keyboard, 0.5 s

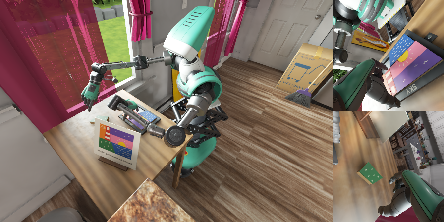R -421 644 688, -33 94 5, -10 2 -100, 47, tips 15 4 125, 15 89 126, 7 44 74, -10 40 66, -21 39 59. L -197 700 669, -23 96 17, -65 -2 -76, 62, tips 15 6 125, 15 -100 126, 6 -43 72, -10 -41 62, -22 -40 57. Base. Camera 1532, 2 70 71, 100 -3 0

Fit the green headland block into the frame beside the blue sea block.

L> r19 s1 middle 0 0 1 ring 0 1 2 little 0 1 2
